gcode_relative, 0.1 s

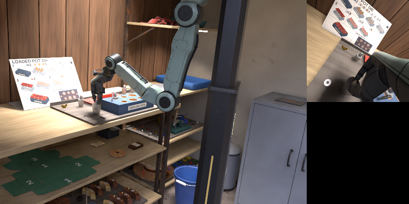R 557 -71 95, 0 0 -100, 83 -55 0, 8, tips 19 37 148, 21 76 150, 8 52 90, -13 49 80. Base. Camera -223 1355 528, 29 -92 -25, -94 -32 8

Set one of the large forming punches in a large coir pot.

G91 G1 X0.0 Y0.0 Z0.0 A0.0 B0.0 C0.0 S3.3
M100 (thumb) 0.1 1.7 0.0
M100 (index) 1.0 -1.9 0.0
